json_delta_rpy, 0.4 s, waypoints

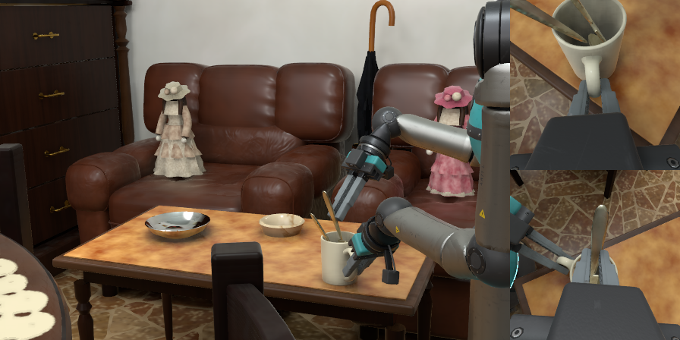R 361 -206 601, 33 58 -74, 87 -49 1, 10. L 318 -170 497, 47 -55 -69, -76 -65 0, 14. Camera -9 1113 1007, 38 -90 -22, -93 -38 -3

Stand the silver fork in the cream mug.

{"right": {"position": {"x": -1.8, "y": -0.8, "z": -8.0}, "rotation": {"roll": 0.0, "pitch": 0.1, "yaw": 0.0}, "grip": 0.00}, "left": {"position": {"x": 0.4, "y": -0.3, "z": -0.7}, "rotation": {"roll": 0.0, "pitch": 0.1, "yaw": 0.0}, "grip": 0.02}}
